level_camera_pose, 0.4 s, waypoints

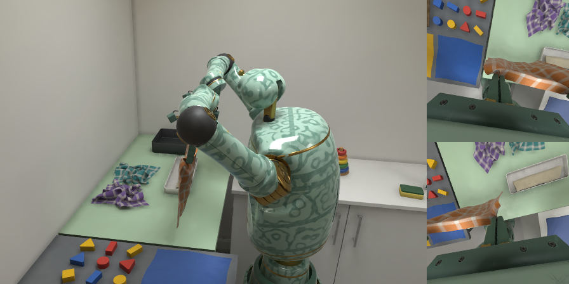R -31 552 1289, -20 98 4, 15 -1 99, 2. L -59 553 1111, -20 98 3, 15 -1 99, 2. Base. Camera 857, 1 40 91, 100 -3 0
R492638572480598504515499599002 L485638528480598503515499599002 B500500500

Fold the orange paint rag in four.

R495642571484599503514499599000 L488641527483599502515500599000
